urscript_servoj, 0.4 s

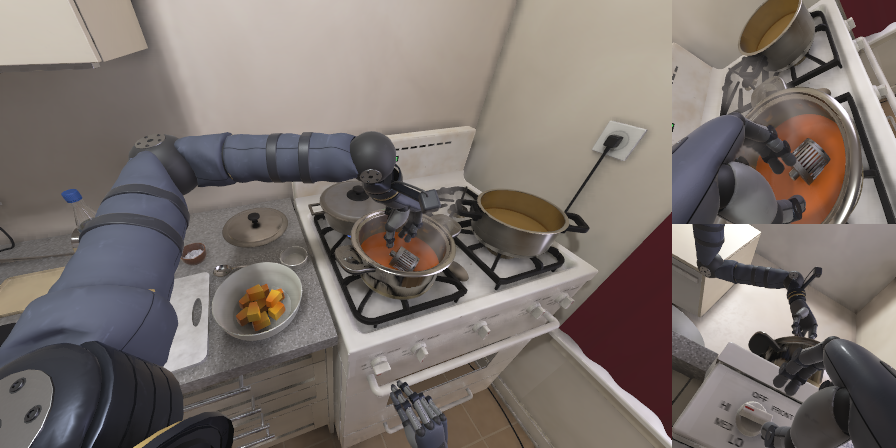R joints 21 17 -86 55 34 83 0, 382 48 821, 50 86 1, 1 -2 100, 35, tips 15 22 125, 23 72 125, 6 72 125, -10 40 66, -21 39 60. L joints 103 49 -93 112 75 -69 45, 539 152 1116, -3 6 -100, -93 36 5, 29, tips 15 -25 125, 24 -69 125, 7 -69 125, -10 -40 66, -21 -39 60. Torso joints 748. Base. Head 32 38. Camera 123 46 1472, 67 42 -61, 53 -85 0
servoj([0.3668, 0.2899, -1.4959, 0.9518, 0.5995, 1.4515, 0.0004]) # right
rq_move(162) # right
set_thumb([0.015, 0.022, 0.125]) # right
set_index([0.023, 0.072, 0.125]) # right
set_middle([0.006, 0.072, 0.125]) # right
set_ring([-0.010, 0.040, 0.066]) # right
set_little([-0.021, 0.039, 0.060]) # right
servoj([1.7916, 0.8501, -1.6261, 1.9564, 1.3047, -1.2117, 0.7877]) # left
rq_move(179) # left
set_thumb([0.015, -0.025, 0.125]) # left
set_index([0.024, -0.069, 0.125]) # left
set_middle([0.007, -0.069, 0.125]) # left
set_ring([-0.010, -0.040, 0.066]) # left
set_little([-0.021, -0.039, 0.060]) # left
set_torso([0.748])
set_base([0.000, 0.000, 0.0000])
set_head([0.5582, 0.6619])

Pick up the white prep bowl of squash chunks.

servoj([0.3672, 0.2892, -1.4957, 0.9487, 0.6001, 1.4531, 0.0025]) # right
rq_move(163) # right
set_thumb([0.016, 0.022, 0.125]) # right
set_ring([-0.010, 0.041, 0.066]) # right
servoj([1.8013, 0.9532, -1.6043, 2.0389, 1.3873, -1.2226, 0.6334]) # left
rq_move(177) # left
set_middle([0.006, -0.069, 0.125]) # left
set_base([0.000, 0.000, -0.0004])
